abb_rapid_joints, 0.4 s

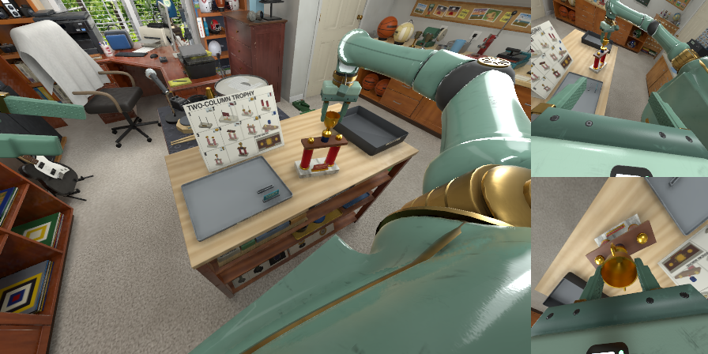R joints 106 73 -103 70 128 -108 71, 449 -580 270, 0 -1 -100, 64 77 0, 52. L joints 74 38 -43 101 -81 87 -55, 429 58 487, -17 -91 -37, -98 12 15, 110. Torso joints 405. Camera 108 -45 619, 53 -38 -76, -58 -82 0
T_ROB_R: MoveAbsJ [105.5,73.3,-103.0,70.3,127.7,-107.7,70.8], vmax, fine, tool0;
T_ROB_R: g_MoveTo 52.0;
T_ROB_L: MoveAbsJ [74.4,37.7,-42.5,100.5,-81.0,87.5,-54.7], vmax, fine, tool0;
T_ROB_L: g_MoveTo 110.0;
Set_torso [404.9];

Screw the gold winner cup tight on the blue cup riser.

T_ROB_R: MoveAbsJ [109.0,73.3,-108.5,70.1,129.2,-105.2,116.9], vmax, fine, tool0;
T_ROB_R: g_MoveTo 42.3;
T_ROB_L: MoveAbsJ [74.1,37.7,-42.6,100.5,-81.0,87.5,-55.0], vmax, fine, tool0;
Set_torso [406.5];
